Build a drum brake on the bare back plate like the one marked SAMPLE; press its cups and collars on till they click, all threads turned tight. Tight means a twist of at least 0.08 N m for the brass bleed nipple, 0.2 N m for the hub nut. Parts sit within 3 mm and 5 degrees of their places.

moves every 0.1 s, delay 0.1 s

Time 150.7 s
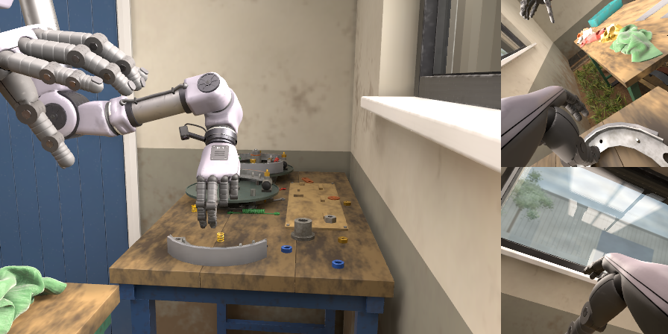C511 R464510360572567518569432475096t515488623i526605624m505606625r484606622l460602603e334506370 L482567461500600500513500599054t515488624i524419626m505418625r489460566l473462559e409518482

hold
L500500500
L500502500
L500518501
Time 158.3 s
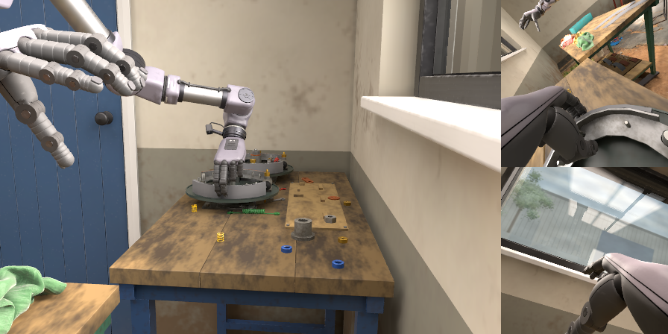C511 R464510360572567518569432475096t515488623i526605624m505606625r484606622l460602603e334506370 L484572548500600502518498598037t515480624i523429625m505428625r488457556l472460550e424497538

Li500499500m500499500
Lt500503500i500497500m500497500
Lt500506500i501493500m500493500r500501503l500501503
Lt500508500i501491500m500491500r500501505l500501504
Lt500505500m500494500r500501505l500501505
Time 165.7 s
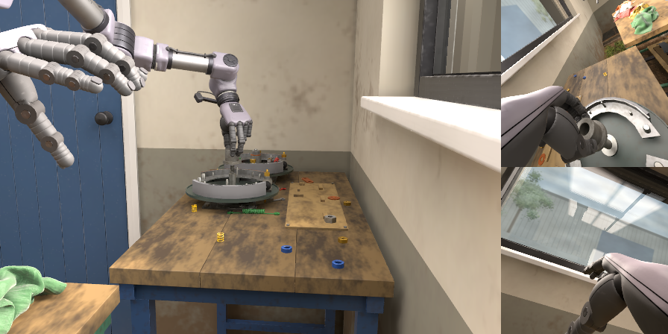C511 R464510360572567518569432475096t515488623i526605624m505606625r484606622l460602603e334506370 L488550572501600499459501591032t515477624i522431625m505431625r488457556l472460551e413478559

L500501501502500501500
L501503501503500502500
L501505501503500502500
L501505500503500501500
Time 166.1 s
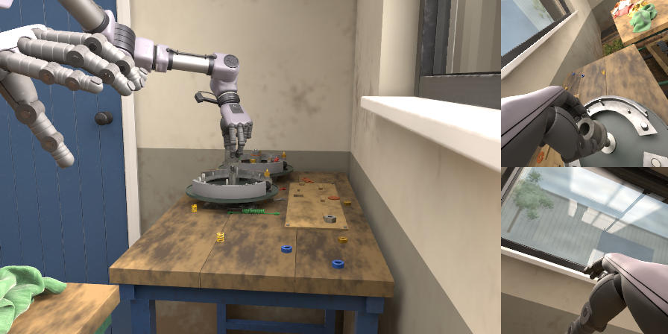C511 R464510360572567518569432475096t515488623i526605624m505606625r484606622l460602603e334506370 L488552572498600503459497591032t515477624i522431625m505431625r488457556l472460551e414480558

L500504500
L500505500
L500505500
L501505500
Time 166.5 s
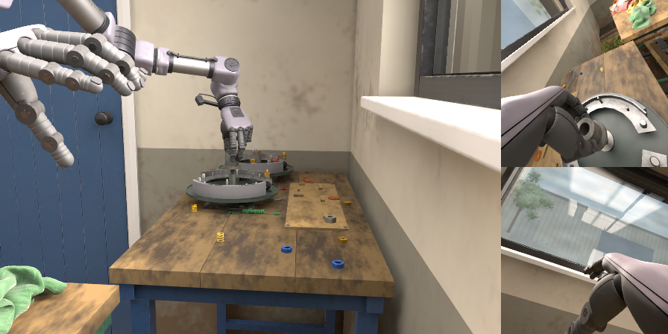C511 R464510360572567518569432475096t515488623i526605624m505606625r484606622l460602603e334506370 L488554572498600504459495591032t515477624i522431625m505431625r488457556l472460551e414481557

L500504501
L500504500
L500504500
L501505500
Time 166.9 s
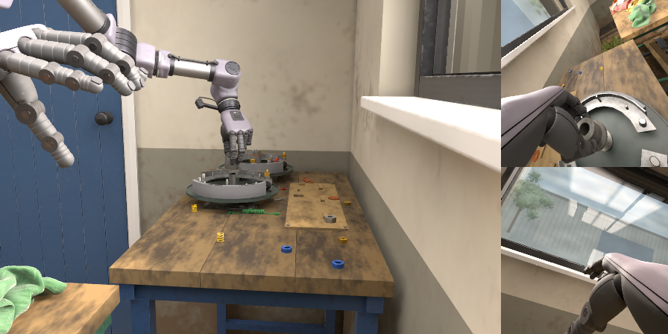C511 R464510360572567518569432475096t515488623i526605624m505606625r484606622l460602603e334506370 L488556572498600504459495591032t515477624i522431625m505431625r488457556l472460551e415482556

L501505500
L501504500
L500504501
L500504501
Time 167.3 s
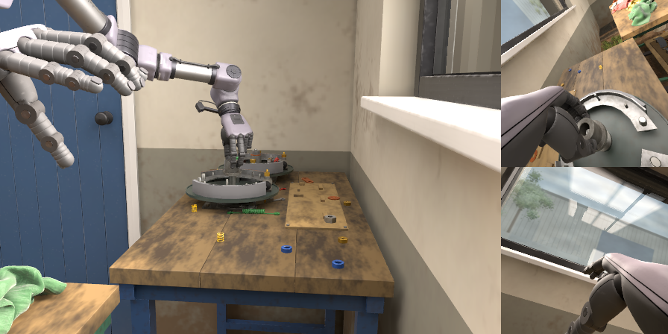C511 R464510360572567518569432475096t515488623i526605624m505606625r484606622l460602603e334506370 L488559572498600504459495591032t515477624i522431625m505431625r488457556l472460551e417484554

L500505501
L500505500
L500505500
L500505501
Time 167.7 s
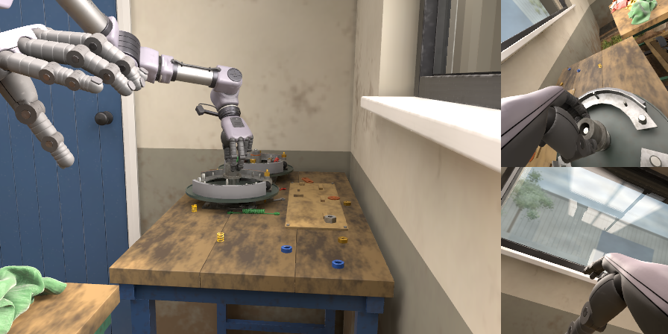C511 R464510360572567518569432475096t515488623i526605624m505606625r484606622l460602603e334506370 L488561572498600504459495591032t515477624i522431625m505431625r488457556l472460551e418485553

L500505501
L500504500500500501500
L500505500
L500505500
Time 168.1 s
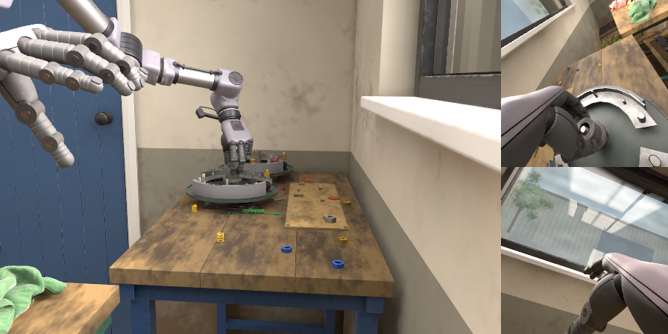C511 R464510360572567518569432475096t515488623i526605624m505606625r484606622l460602603e334506370 L488563572497600504459495591032t515477624i522431625m505431625r488457556l472460551e420486551

L500505501
L500504501
L500505500
L500505500
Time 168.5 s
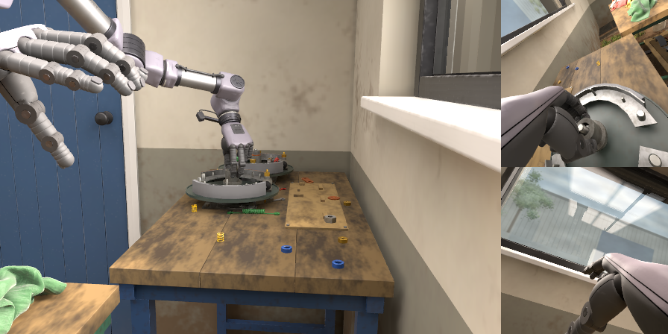C511 R464510360572567518569432475096t515488623i526605624m505606625r484606622l460602603e334506370 L488566572497600504459495591032t515477624i522431625m505431625r488457556l472460551e422486550

L499505500
L499505500
hold
hold
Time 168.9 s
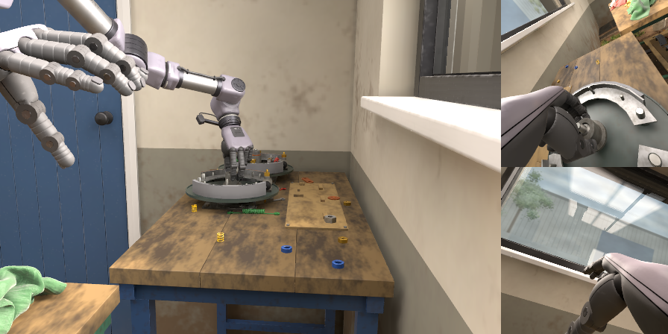C511 R464510360572567518569432475096t515488623i526605624m505606625r484606622l460602603e334506370 L488568572497600504459495591032t515477624i522431625m505431625r488457556l472460551e424487549

hold
L500501500t502485497i500507499m500507498
Lt501500500i500501500m500501500
Lt500501500i500499500m500499500
hold
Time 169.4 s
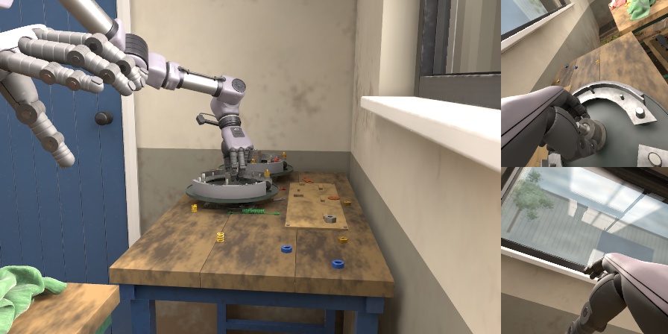C511 R464510360572567518569432475096t515488623i526605624m505606625r484606622l460602603e334506370 L488568572497600504459495591034t515480625i522431625m505430625r488457556l472460551e424487548

Lt500499500i500499500m500499500
Lt500500499i500499500m500499500
Lt500504500i500495500m500495500
L500500500t500506500i501493500m500493500r500502505l500501504
Lt500504500r500503506l501502505
Lt500501500r500502507l500502505
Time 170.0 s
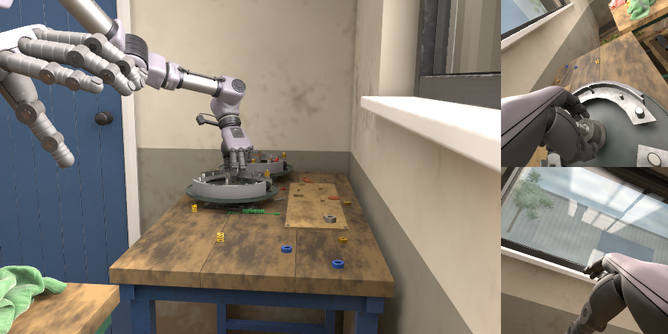C511 R464510360572567518569432475096t515488623i526605624m505606625r484606622l460602603e334506370 L488568572497600504459495591046t515485624i523424625m505423626r488459559l473461554e424487548

Lr500500505l500501504
Lr500500504
hold
Ll500500501
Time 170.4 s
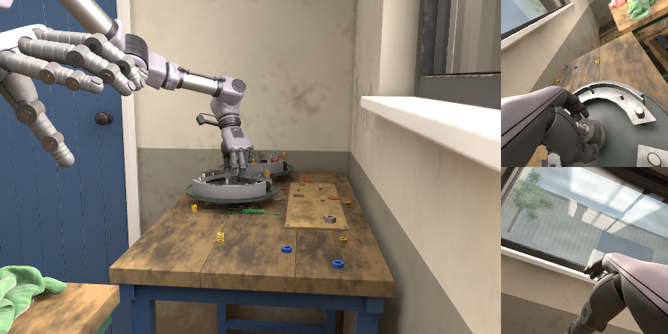C511 R464510360572567518569432475096t515488623i526605624m505606625r484606622l460602603e334506370 L488568572497600504459495591048t515485624i523422625m505422626r489460565l473463559e424487548

hold
hold
L500493500
L500480501
L499477501
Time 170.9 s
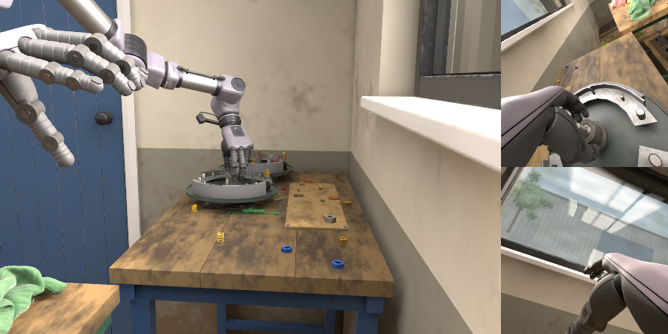C511 R464510360572567518569432475096t515488623i526605624m505606625r484606622l460602603e334506370 L488566572497600504459495591048t515485624i523422625m505422626r489460566l473463559e423487549

L499486500
hold
L501500499
hold
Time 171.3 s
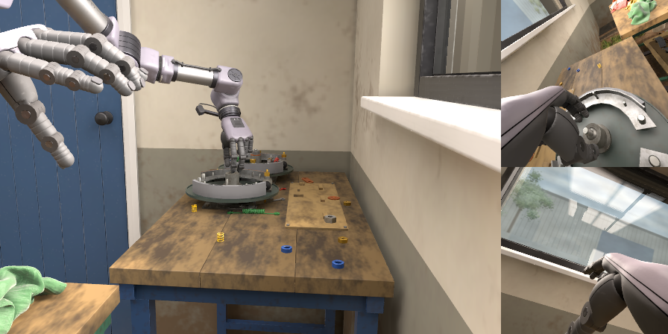C511 R464510360572567518569432475096t515488623i526605624m505606625r484606622l460602603e334506370 L488561572497600504459495591048t515485624i523422625m505422626r489460566l473463559e418485553

Li500499500m500501499
Lt500506501i501492502m500511495
Lt500516501i502483501m500526480
Lt500523499i502478499m500531461
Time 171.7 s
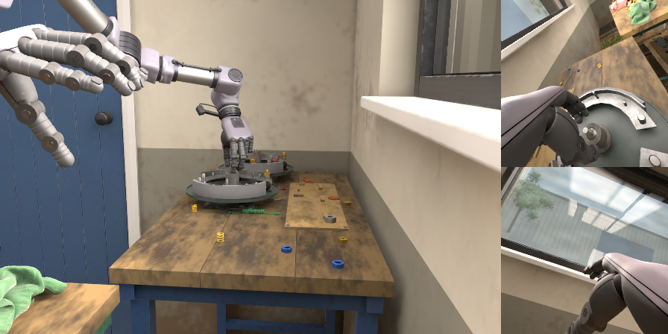C511 R464510360572567518569432475096t515488623i526605624m505606625r484606622l460602603e334506370 L488561572497600504459495591053t515492625i524413627m505436617r489460566l473463559e419485553

Lt500520498i502483498m500519462
Li501491498m500508476
Lm500501489
Lm500501494
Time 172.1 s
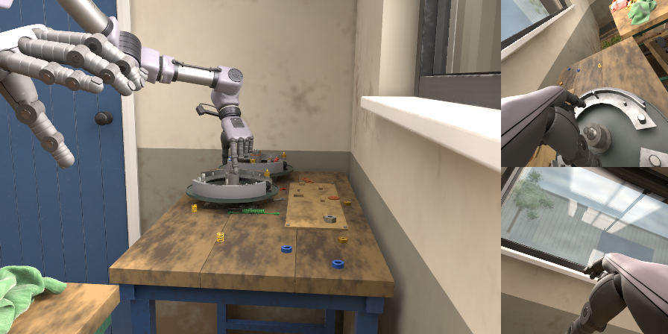C511 R464510360572567518569432475096t515488623i526605624m505606625r484606622l460602603e334506370 L488561572497600504459495591069t515511623i526398625m505457578r489460566l473463559e419485553

hold
Lm500500498
hold
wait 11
L496491483500502500500t500494501i500501500
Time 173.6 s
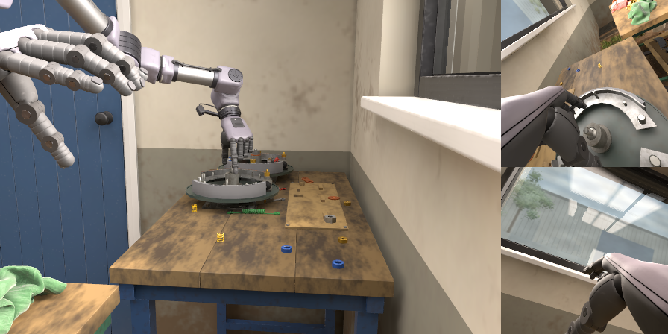C511 R464510360572567518569432475096t515488623i526605624m505606625r484606622l460602603e334506370 L488561572497600504459495591070t515512623i526398626m505456574r489460566l473463559e419485553

L491483464499504501500t500491501i499504500
L485485450499505502500t500489501i499506500
L484492443498504501500t500489499i499505499
L484498440498504501500t500489494i499504498
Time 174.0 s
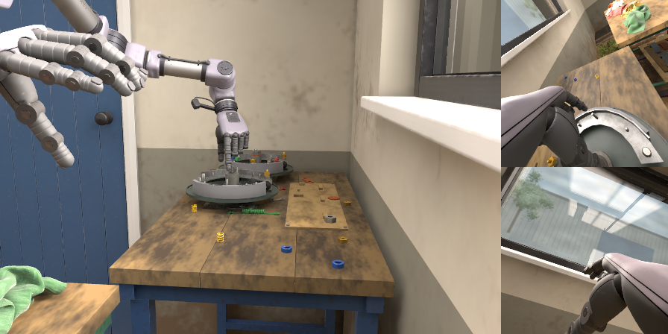C511 R464510360572567518569432475096t515488623i526605624m505606625r484606622l460602603e334506370 L484556557496600505464494593055t515501624i525406627m505456574r489460566l473463559e408483558

L483503440498504502500t500489489i499505496
L486512446498504502500t500490486i499507492
L488518453498504501500t500491490i499509489
L493513472499503501500t500491495i499509488
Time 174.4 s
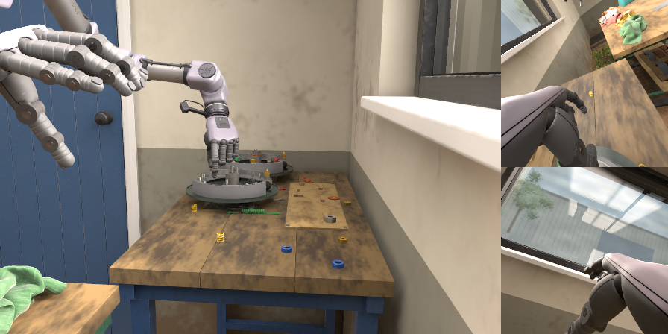C511 R464510360572567518569432475096t515488623i526605624m505606625r484606622l460602603e334506370 L477559532494600503471496595033t515484610i524417618m505456574r489460566l473463559e398489554

Lt500490499i499509492
Lt500494500i499509496
Lt500496500i499510499
Li499505500
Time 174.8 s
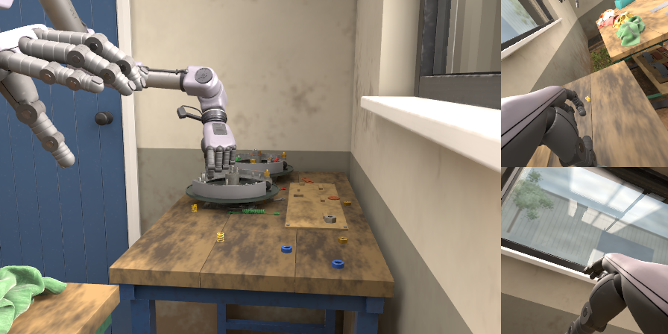C511 R464510360572567518569432475096t515488623i526605624m505606625r484606622l460602603e334506370 L476560529493600502472496596018t515476609i523430610m505456574r489460566l473463559e397492552

Lt500500499i499505500
L500500500
Lt500499500
Lt500501500i500502499
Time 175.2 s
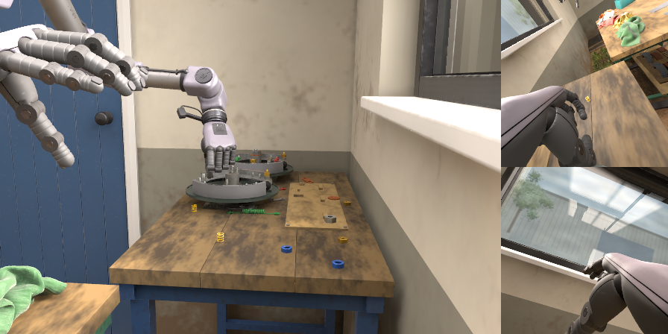C511 R464510360572567518569432475096t515488623i526605624m505606625r484606622l460602603e334506370 L476561529494600502472496596014t515475608i523435610m505456574r489460566l473463559e397492552

Li500500499 B500501500
Lt500498500 B503505500
Lt501494498i500505498m500500499r500500499l500500499 B506513500
Lt501488496i499511495m500500497r500500497l500500498 B511522499
Lt500501500i500498501m500500499r500500499l500500499 B515531499
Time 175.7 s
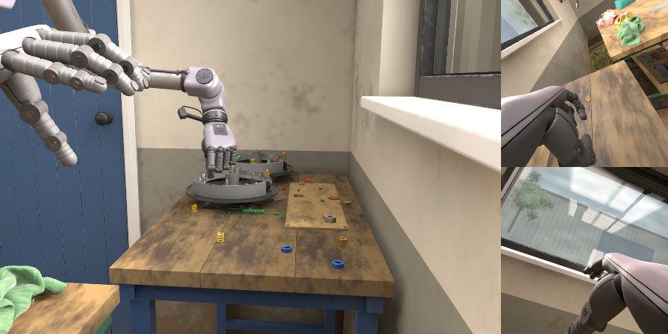C511 R466510362572567518569432476096t515488623i526605624m505606625r484606622l460602603e337506374 L478561532494600502472496596009t516471607i522438608m505456573r489460565l473463559e400492556

Lt499504502m500500501r500500502l500500501 B519539499
Lm500500502 B522546499
Li500498501 B525552499
B528557499
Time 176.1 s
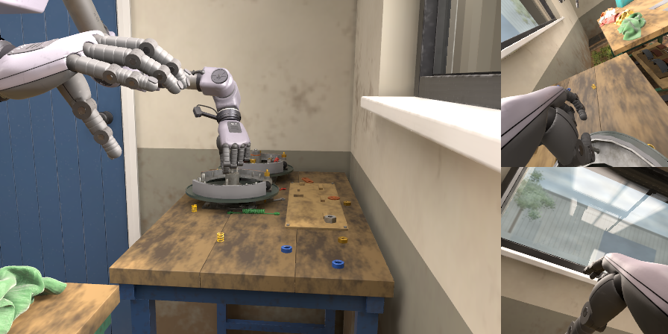C511 R474510375572567518569432475096t515488623i526605624m505606625r484606622l460602603e344506386 L487561545494600502472496596012t515472608i523435609m505456574r489460566l473463559e408492568

B530561499
B530563499
B532566499
B532566498
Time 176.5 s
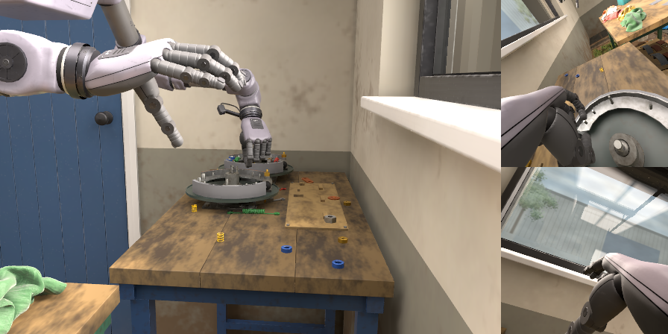C511 R490510401572567518569432475096t515488623i526605624m505606625r484606622l460602603e362506416 L504561571493600502472496596013t515473608i523434610m505456574r489460566l473463559e427492598

B531564498
B531564498
B529560499
B527556499
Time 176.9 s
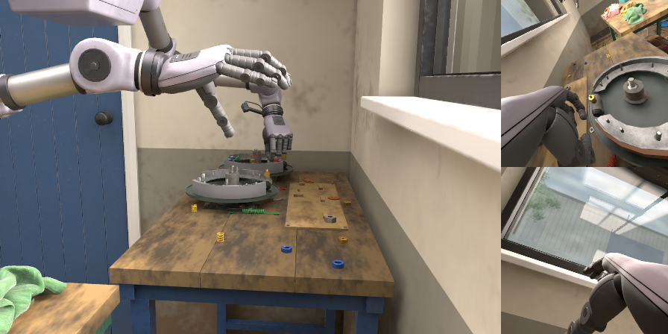C511 R504510424572567518569432475096t515488623i526605624m505606625r484606622l460602603e374506435 L518561593493600503473496596013t515473608i523434610m505456574r489460566l473463559e440492616

B525551499
B522545499
B518538499
B515530499
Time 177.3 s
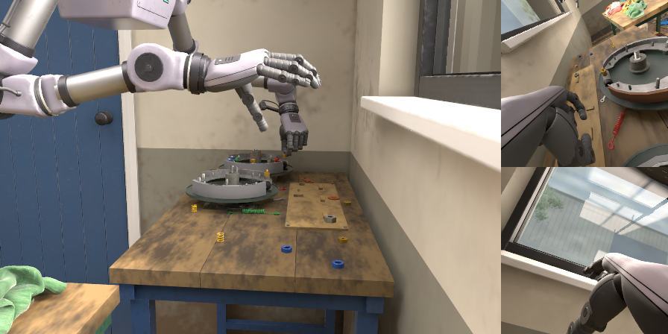C511 R519510446572567517569432474096t515488623i526605624m505606625r484606622l460602603e389506459 L533560615494600503473496596013t515473608i523434610m505456574r489460566l473463559e456492640

B511522500
B507514500
hold
hold
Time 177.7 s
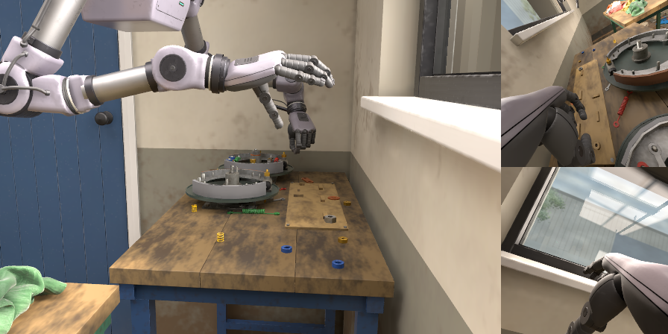C511 R524510453572567517569432474096t515488623i526605624m505606625r484606622l460602603e393506465 L538560622494600503473496596013t515473608i523434610m505456574r489460566l473463559e460492646

hold
hold
hold
L494505479500502501500
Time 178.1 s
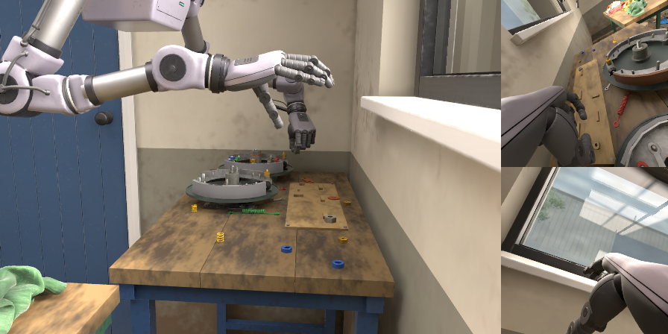C511 R523510453572567517569432474096t515488623i526605624m505606625r484606622l460602603e393506465 L538561622494600502473496596013t515473608i523434610m505456574r489460566l473463559e460492646

L488510457499504501500
L485513444499504501500
L485514444499504502500
L485515443499503502500
